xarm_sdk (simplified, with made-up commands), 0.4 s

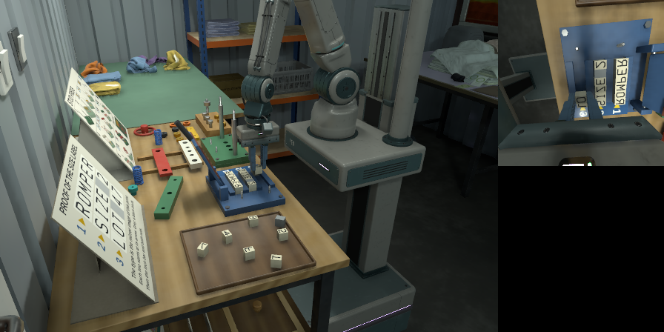R 360 77 64, 0 1 -100, 100 -5 0, 21. Base. Camera 760 981 569, -34 -82 -46, -92 39 -1
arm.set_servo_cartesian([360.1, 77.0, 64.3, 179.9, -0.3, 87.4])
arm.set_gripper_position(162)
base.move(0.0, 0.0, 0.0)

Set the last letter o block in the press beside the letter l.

arm.set_servo_cartesian([360.3, 76.8, 60.4, 179.8, -0.2, 87.3])
arm.set_gripper_position(0)
